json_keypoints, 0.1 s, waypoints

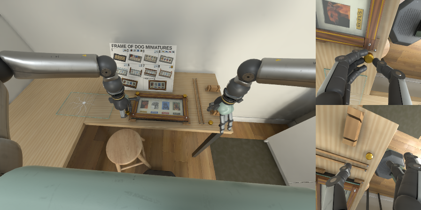R 475 -285 78, 1 -1 -100, -91 -42 0, 88, tips 0 -53 150, 23 87 140, 0 53 151, -23 87 141. L 474 212 69, 3 0 -100, -99 -11 -3, 18, tips 0 19 145, 23 -10 146, 0 -17 146, -23 -9 146. Base. Head 4 54. Camera 128 5 646, 58 4 -82, 7 -100 0
{"right": {"points": [474.2, -283.8, 197.6, 524.2, -262.4, 77.7, 425.8, -307.8, 77.6], "thumb": [0.0, -53.0, 149.9], "index": [23.0, 87.1, 140.2], "middle": [0.0, 53.1, 150.6], "ring": [-23.0, 87.0, 140.6]}, "left": {"points": [470.0, 212.2, 189.3, 454.6, 210.1, 68.8, 492.4, 214.1, 70.0], "thumb": [0.0, 18.9, 144.7], "index": [23.0, -10.0, 145.8], "middle": [0.0, -16.8, 146.1], "ring": [-23.0, -9.4, 145.6]}, "base": [0.0, 0.0, 0.000], "head": [0.070, 0.951]}

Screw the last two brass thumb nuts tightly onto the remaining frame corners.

{"right": {"points": [474.1, -283.1, 197.6, 541.4, -254.6, 77.6, 408.7, -315.7, 77.6], "thumb": [0.0, -75.5, 145.1], "index": [23.0, 74.4, 146.2], "middle": [0.0, 73.7, 146.2], "ring": [-23.0, 74.8, 146.9]}, "left": {"points": [469.8, 212.1, 189.6, 461.9, 210.7, 69.3, 485.0, 213.1, 70.0], "thumb": [0.0, 13.0, 142.7], "index": [23.0, -8.1, 145.1], "middle": [0.0, -10.8, 144.1], "ring": [-23.0, -9.9, 145.1]}, "base": [0.3, -0.3, 0.000], "head": [0.052, 0.944]}
